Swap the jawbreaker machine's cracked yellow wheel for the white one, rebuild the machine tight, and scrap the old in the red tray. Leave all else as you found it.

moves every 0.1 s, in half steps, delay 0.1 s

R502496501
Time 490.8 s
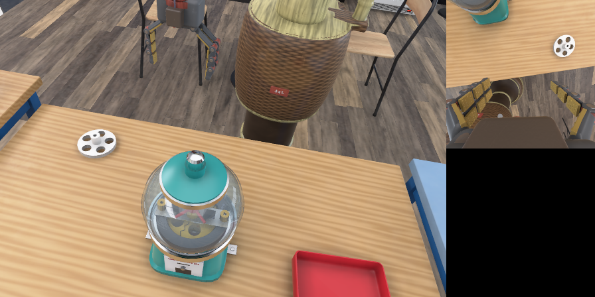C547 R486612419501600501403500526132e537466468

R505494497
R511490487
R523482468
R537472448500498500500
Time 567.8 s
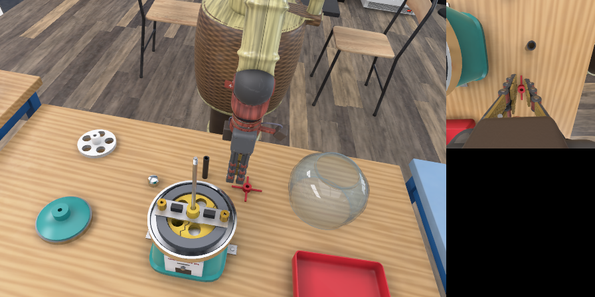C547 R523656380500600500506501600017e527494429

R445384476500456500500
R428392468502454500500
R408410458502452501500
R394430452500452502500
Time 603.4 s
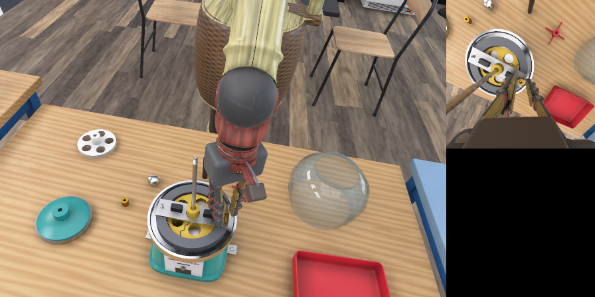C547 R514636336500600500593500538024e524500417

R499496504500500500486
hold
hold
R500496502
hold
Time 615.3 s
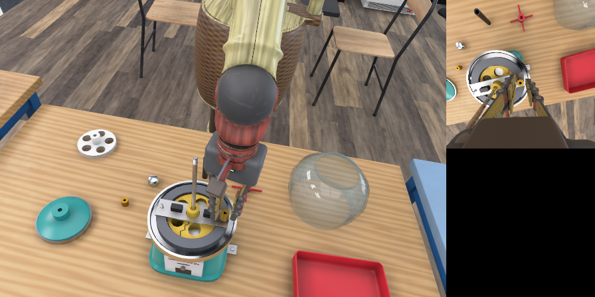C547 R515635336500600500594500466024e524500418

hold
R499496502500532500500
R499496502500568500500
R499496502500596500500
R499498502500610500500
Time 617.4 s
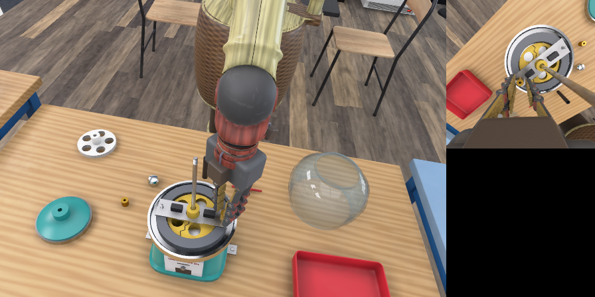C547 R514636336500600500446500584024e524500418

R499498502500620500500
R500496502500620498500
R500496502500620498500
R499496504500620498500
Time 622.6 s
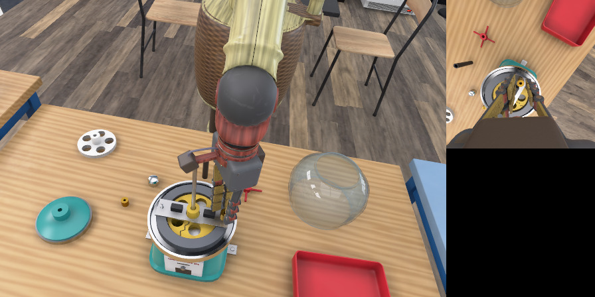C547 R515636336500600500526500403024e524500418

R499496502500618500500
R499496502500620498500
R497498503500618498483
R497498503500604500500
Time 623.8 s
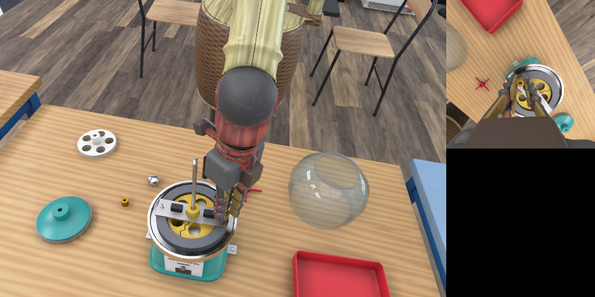C547 R514636336500600500447500415017e524500418

R499496504500392500500
R501494504500392500500
R501494504500394502500
R499494504499394502500
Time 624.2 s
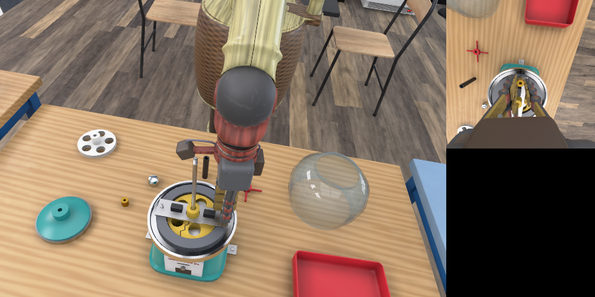C547 R514636336500600500522500402016e524500418

R499494504498392500500
R499494504500392500500
R499494504500398500500
R499492504500422500500
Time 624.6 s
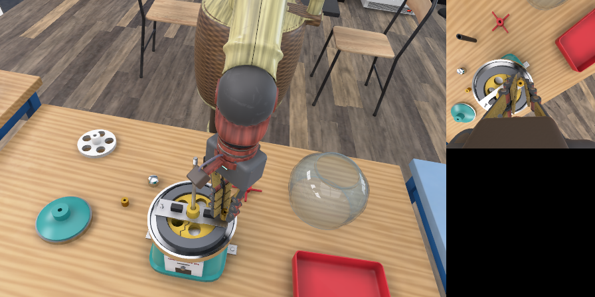C547 R515636336500600500584500445016e524500418

R499492504500450500500
R499492504500476500500
hold
hold
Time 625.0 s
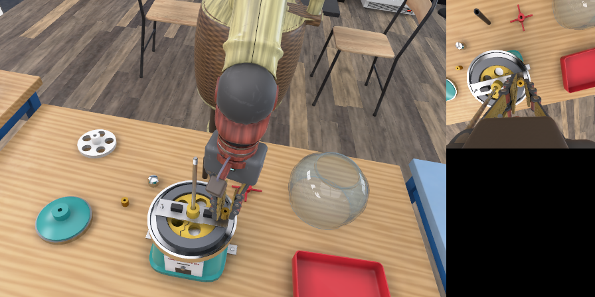C547 R515635336500600499594499466016e524499418

hold
R499484502
R499472504
R501456504
R505450505500502500500
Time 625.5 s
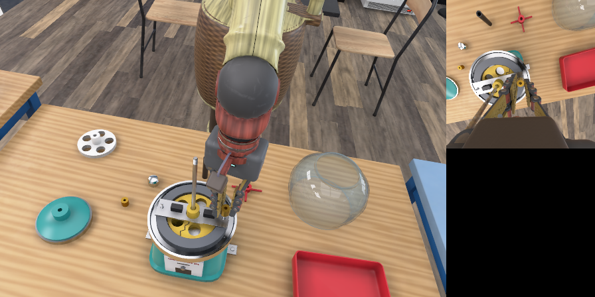C547 R515630336500600500594500466016e524497420

R519460510500508500500
R533482519500516500500
R554506526500524500500
R567520531500532500500
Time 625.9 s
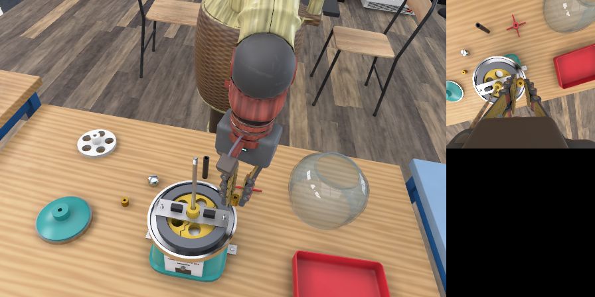C547 R522626339500600499590500456016e528492423

R575542538502538500500
R573562538501544498500
R561584531500548498500
R549598525500548498500
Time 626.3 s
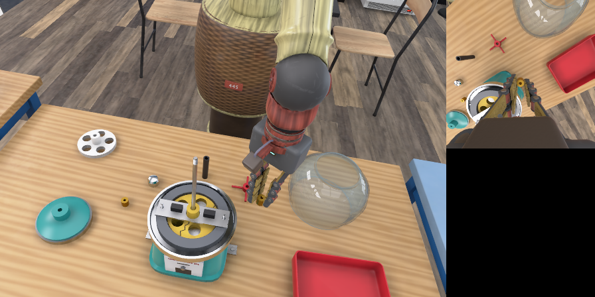C547 R537639346500600500572500430016e536496421

R540596521500544498500
R533586519498538499500
R522574513498526499500
R513568511500516500500
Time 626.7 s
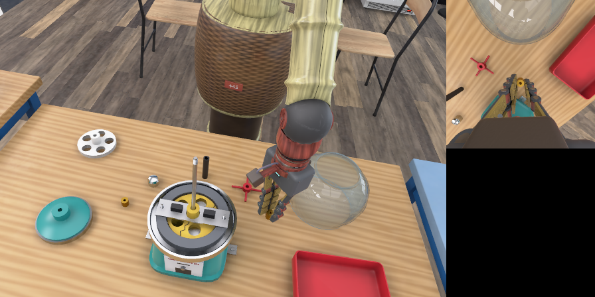C547 R544659350500600500551500414016e540507416

R505554505
R501540504
R498526500
R499518502
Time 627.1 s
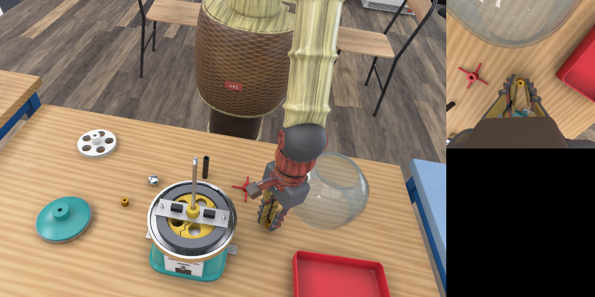C547 R545668350500600501548501412016e541514413

R499508502
hold
hold
R499498502498500500514
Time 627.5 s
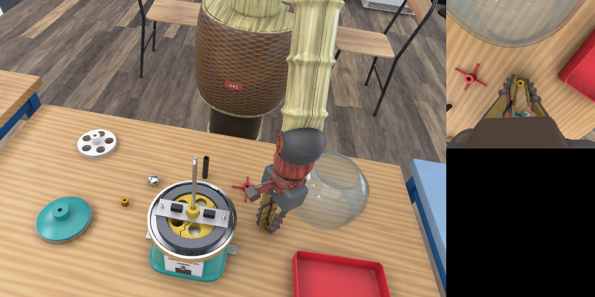C547 R545670350500600501548501412016e541516411

hold
hold
hold
hold
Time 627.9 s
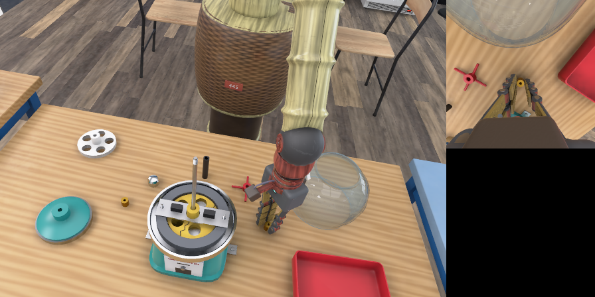C547 R545671350500600500548500412026e541516412

hold
R499488502
R499476502
R496452501500502498500
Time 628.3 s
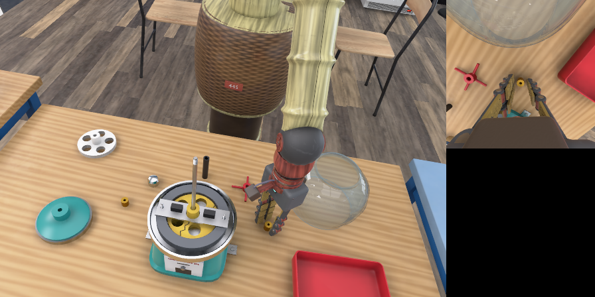C547 R545669350500600500548500412030e541514412

R492424500500506498500
R483398496500512500497
R470380493502520500500
R458372488502528500500
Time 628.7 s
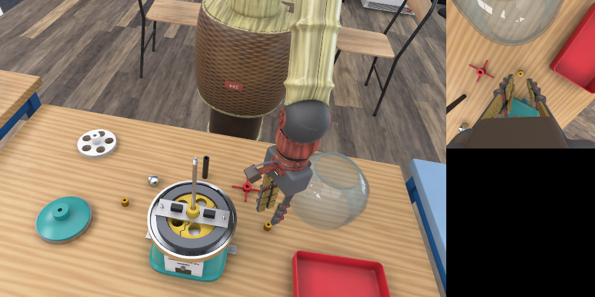C547 R541650349500600499540499408030e538501419

R449372485502530500500
R442372483502530500500
R438376482502530500500
R434378481500532502500
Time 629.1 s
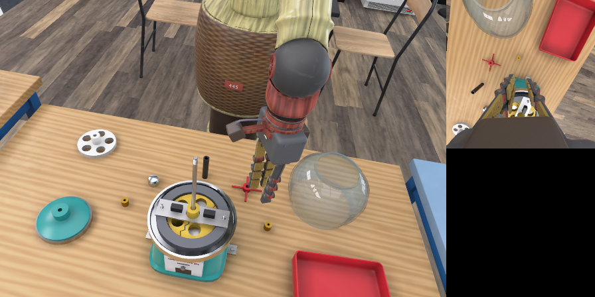C547 R530624345501600499519499402027e532488427

R431380480500532502500
R433382479502530500500
R436386481502528500500
R442402483500524500500
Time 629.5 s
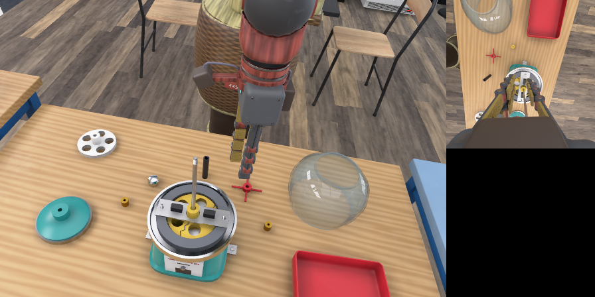C547 R516600340500600500497500400027e526480433

R454424486500518500500
R465456492502514501500
R472488494500510502500
R481524496
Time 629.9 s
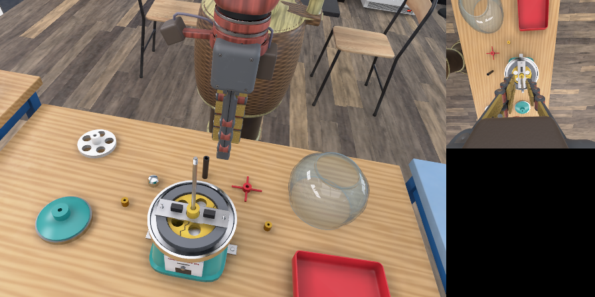C547 R509590338500600500486500401027e523479434

R490556500500502500500
R497586503
R499612502
R499626502
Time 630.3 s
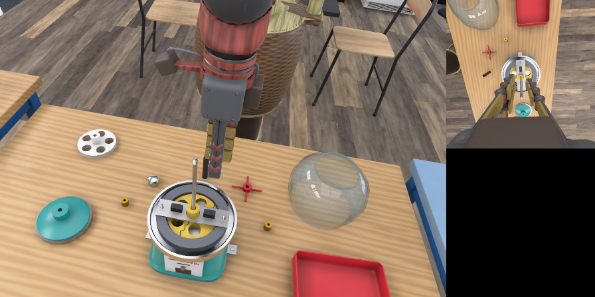C547 R507607337500600500485500401027e522486428

R499630502
R499616502
R499596504
R501568504498500500480
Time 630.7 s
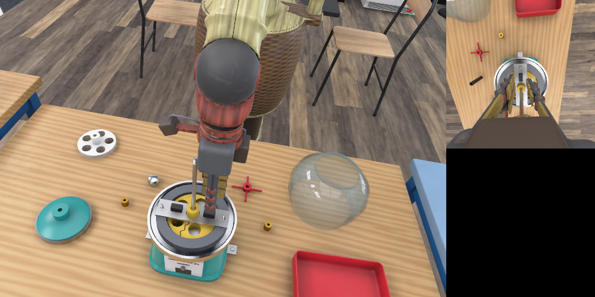C547 R507632337500600501485501401027e521498419

R501544504
R499522502498500500473
hold
R499498502
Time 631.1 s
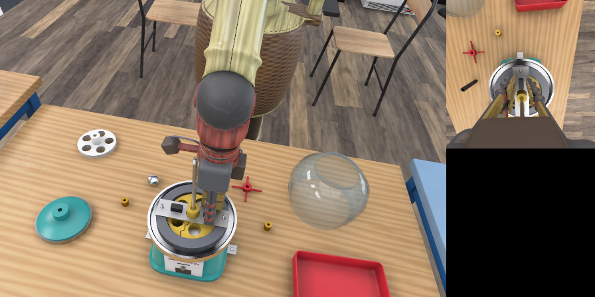C547 R507639337500600500485500401022e520502417

hold
hold
hold
hold
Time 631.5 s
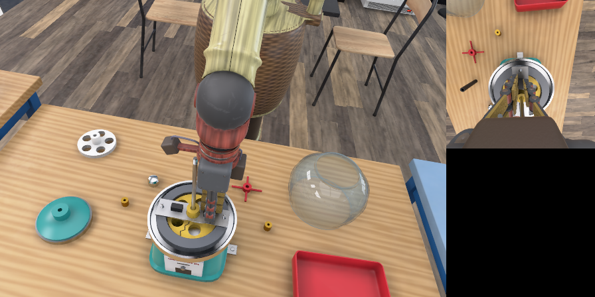C547 R507639337500600500485500401012e520502417

hold
hold
hold
hold
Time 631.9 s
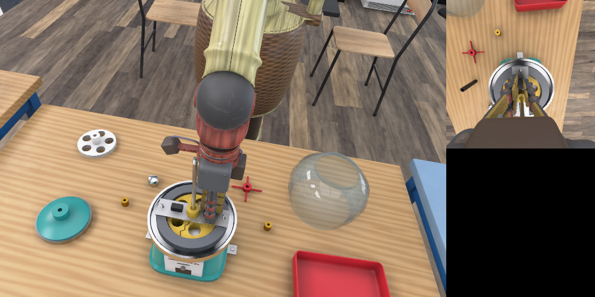C547 R508639337500600500485500401011e520502417

hold
R499486502
R499472502
R499446502
R499422502
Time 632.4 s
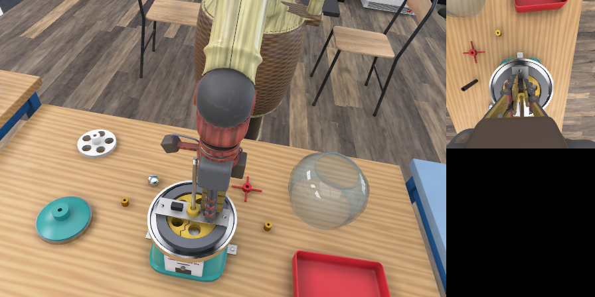C547 R508636337500600500485500401011e521499419

R499396502
R499380504
R499370502
R499368502
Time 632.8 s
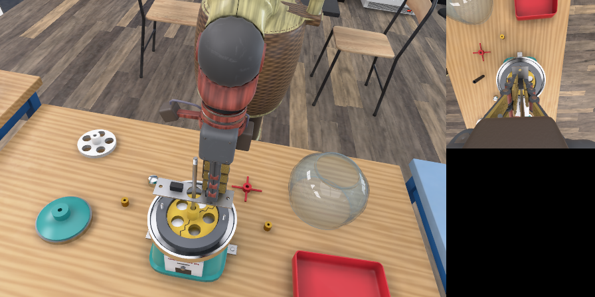C547 R508615337500600500485499401011e522487427

R499380502
R498398507
R493428522
R485450541
